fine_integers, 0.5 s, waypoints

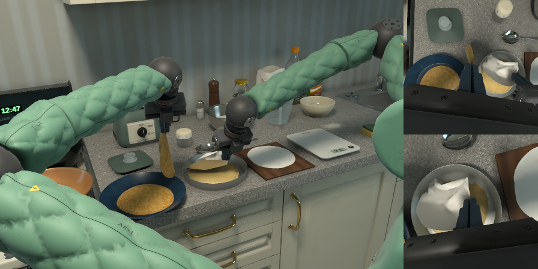R 694 -163 54, 46 -16 -87, -34 -94 0, 2. L 775 7 182, 44 -24 -87, -49 -87 0, 3. Base. Camera -18 564 561, 69 -61 -39, -67 -74 -4
69356,-16290,5389,29155,-5100,7589,165,77496,697,18225,28193,-7443,7557,268,0,0,0

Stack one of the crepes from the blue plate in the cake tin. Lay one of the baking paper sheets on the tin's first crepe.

70138,-17272,2599,29153,-5094,7586,1805,77518,683,18211,28192,-7430,7556,422,-15,8,-1
